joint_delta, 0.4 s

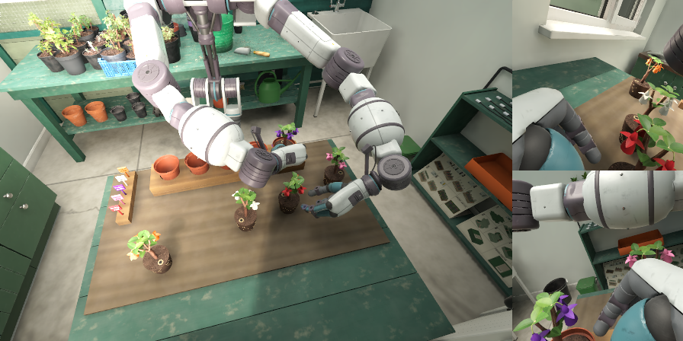R joints 80 -12 -83 40 129 -84 -31, 548 346 144, -77 -6 -64, -8 100 -1, 17, tips 21 32 153, 23 84 155, 9 54 93. L joints 63 50 -54 50 128 -77 -29, 733 412 102, -38 -66 -64, -87 49 1, 22, tips 21 -28 153, 22 -87 155, 9 -54 93. Torso joints 559. Base. Camera 1141 252 733, -64 -2 -76, -1 100 -1

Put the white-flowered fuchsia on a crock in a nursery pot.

R549502531373516427470504t500497500i500503499m500500500 L500499499500499501501501t500500500i500500500m500500500 B500500500
